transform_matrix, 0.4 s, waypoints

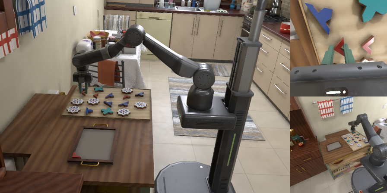R 756 -157 38, 0 0 -100, -100 3 0, 24. Base. Camera 425 1395 787, -3 -90 -44, -100 1 5
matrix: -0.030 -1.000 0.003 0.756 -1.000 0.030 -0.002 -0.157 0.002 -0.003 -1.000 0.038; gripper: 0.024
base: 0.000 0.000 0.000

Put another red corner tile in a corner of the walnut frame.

matrix: 0.399 -0.917 0.000 0.714 -0.917 -0.399 0.001 -0.039 -0.001 0.000 -1.000 0.055; gripper: 0.015
